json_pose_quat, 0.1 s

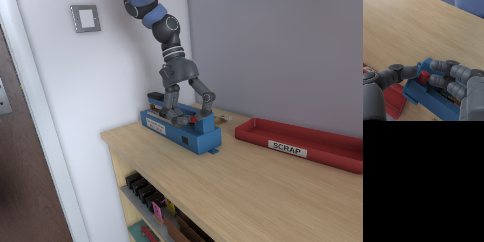R 666 -87 102, -2 -34 -94, -36 88 -31, 21, tips 0 -22 159, 15 21 160, -15 21 160. Camera 263 -570 339, 56 75 -35, 77 -62 -10
{"arm": {"position": [0.666, -0.087, 0.102], "rotation": [0.040, 0.179, -0.969, 0.168], "gripper": 0.021, "thumb": [0.000, -0.022, 0.159], "index": [0.015, 0.021, 0.160], "middle": [-0.015, 0.021, 0.160]}}

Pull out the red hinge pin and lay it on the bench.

{"arm": {"rotation": [0.041, 0.179, -0.969, 0.168], "gripper": 0.012, "thumb": [0.000, -0.018, 0.159], "index": [0.015, 0.016, 0.160], "middle": [-0.015, 0.016, 0.160]}}
